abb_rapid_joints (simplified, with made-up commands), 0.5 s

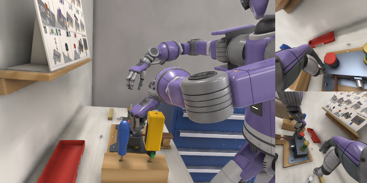R joints 96 96 -84 112 120 -37 -46, 429 -342 194, 15 14 -98, 71 67 21, 59, tips 15 10 124, 24 84 126, 6 85 125, -10 40 67. L joints 94 3 -96 98 38 -106 119, 446 -75 89, 0 0 -100, -90 -44 0, 0, tips 15 -38 124, 16 -57 125, 6 -44 67, -10 -41 60. Torso joints 454. Base. Camera 552 501 403, -16 -95 -26, -99 14 9
T_ROB_R: MoveAbsJ [95.6,95.5,-84.3,112.3,120.2,-37.0,-45.6], v10, fine, tool0;
T_ROB_R: g_MoveTo 59.3;
T_ROB_R: Set_thumb [14.9,9.9,124.2];
T_ROB_R: Set_index [23.8,83.9,125.6];
T_ROB_R: Set_middle [6.3,84.6,125.3];
T_ROB_R: Set_ring [-10.0,40.4,66.6];
T_ROB_L: MoveAbsJ [93.8,3.1,-95.8,98.1,38.1,-105.9,119.4], v10, fine, tool0;
T_ROB_L: g_MoveTo 0.0;
T_ROB_L: Set_thumb [14.6,-37.7,124.5];
T_ROB_L: Set_index [16.4,-56.9,125.5];
T_ROB_L: Set_middle [6.1,-44.2,67.5];
T_ROB_L: Set_ring [-9.9,-41.4,59.9];
Set_torso [454.2];
Set_base [0.0,0.0,0.0];

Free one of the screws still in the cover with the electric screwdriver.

T_ROB_R: MoveAbsJ [95.2,94.6,-84.5,111.9,119.7,-36.3,-45.2], v10, fine, tool0;
T_ROB_R: g_MoveTo 54.6;
T_ROB_R: Set_thumb [14.9,13.9,124.2];
T_ROB_R: Set_index [23.8,80.9,125.6];
T_ROB_R: Set_middle [6.3,80.6,125.3];
T_ROB_R: Set_ring [-9.8,40.5,65.8];
T_ROB_L: MoveAbsJ [94.1,3.7,-95.8,99.2,37.8,-105.5,119.0], v10, fine, tool0;
T_ROB_L: g_MoveTo 0.2;
T_ROB_L: Set_thumb [15.0,-41.7,123.4];
T_ROB_L: Set_index [16.9,-52.8,124.4];
T_ROB_L: Set_middle [6.1,-44.1,67.3];
T_ROB_L: Set_ring [-9.9,-40.9,60.2];
